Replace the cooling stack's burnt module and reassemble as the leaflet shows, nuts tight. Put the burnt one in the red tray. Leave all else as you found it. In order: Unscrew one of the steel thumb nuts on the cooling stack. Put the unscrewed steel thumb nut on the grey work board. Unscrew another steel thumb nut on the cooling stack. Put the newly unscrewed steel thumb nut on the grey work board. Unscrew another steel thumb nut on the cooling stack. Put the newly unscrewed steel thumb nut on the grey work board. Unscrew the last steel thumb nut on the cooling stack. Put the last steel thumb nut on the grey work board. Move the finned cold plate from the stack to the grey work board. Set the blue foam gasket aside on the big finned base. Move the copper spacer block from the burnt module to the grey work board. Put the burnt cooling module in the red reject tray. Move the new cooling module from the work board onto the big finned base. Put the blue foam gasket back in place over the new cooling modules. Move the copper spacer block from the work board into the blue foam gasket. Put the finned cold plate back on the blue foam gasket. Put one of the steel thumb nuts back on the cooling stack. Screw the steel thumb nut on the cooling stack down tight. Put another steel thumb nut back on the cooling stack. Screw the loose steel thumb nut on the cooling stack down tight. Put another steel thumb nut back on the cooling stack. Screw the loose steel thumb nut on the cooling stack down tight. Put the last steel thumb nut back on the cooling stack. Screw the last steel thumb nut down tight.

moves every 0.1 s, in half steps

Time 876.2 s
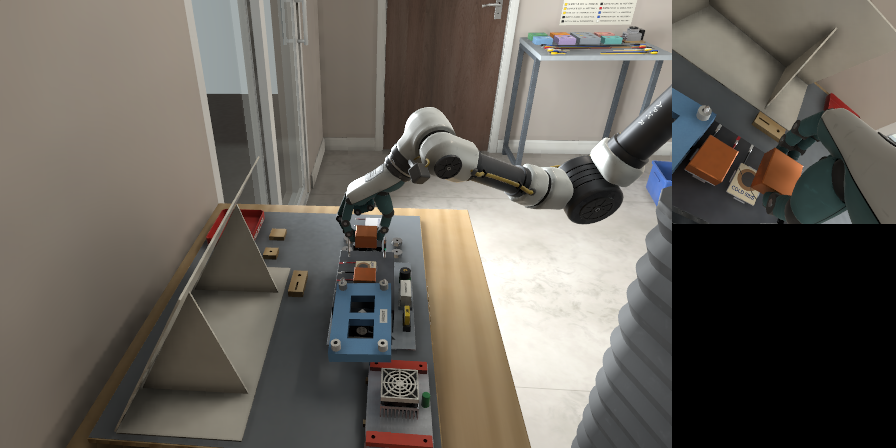C531 R513624444500600500401500511034t515523624i523571625m507572625r490543556l478542551e612605444

R509478547
R515488573
R516496591
R516504601
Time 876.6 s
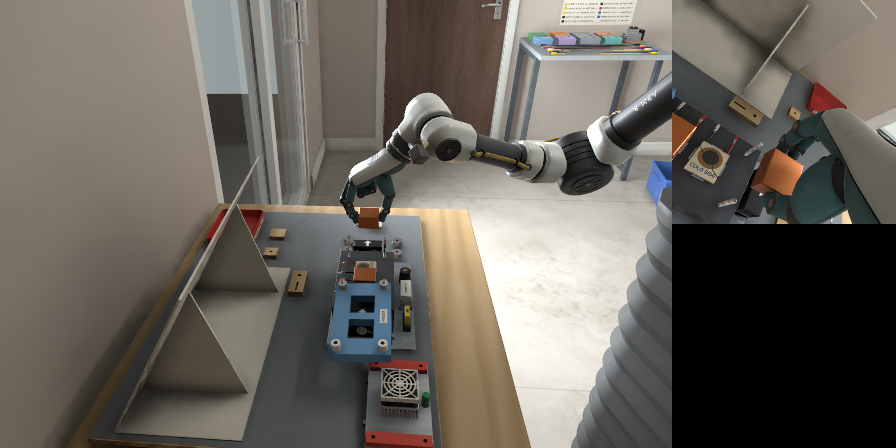C531 R516623460500600500401500511034t515523624i523571625m507572625r490543556l478542551e616599460

R518512600
R518528590
R515546575
R513564553
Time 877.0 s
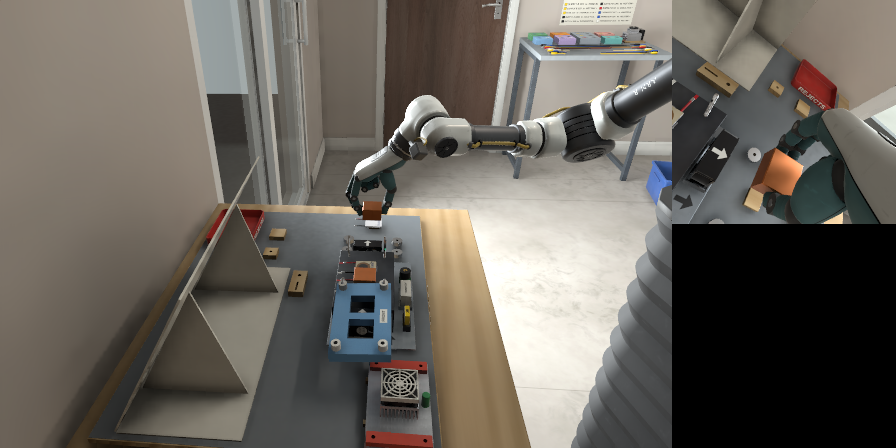C531 R518632478500600500401500511034t515523624i523571625m507572625r490543556l478542551e623590476

R512578538
R508576521
R506566509
R503548504
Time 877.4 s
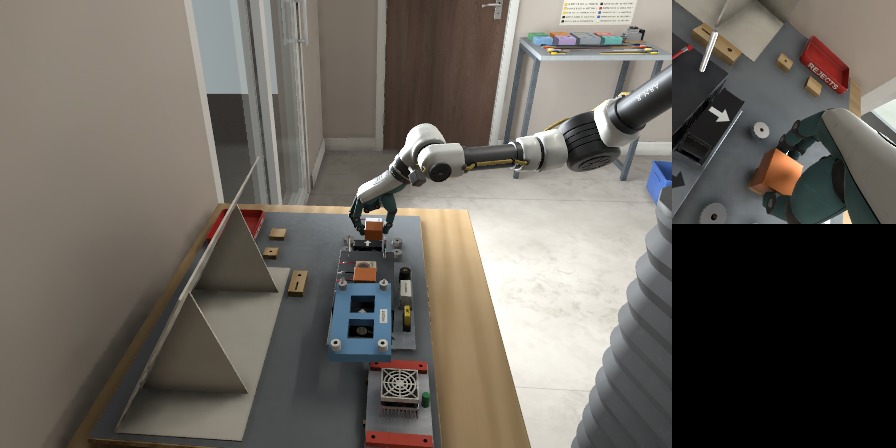C531 R520648483500600500401500511034t515523624i523571625m507572625r490543556l478542551e624594473

R502530500
R500512498
hold
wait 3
R504494497
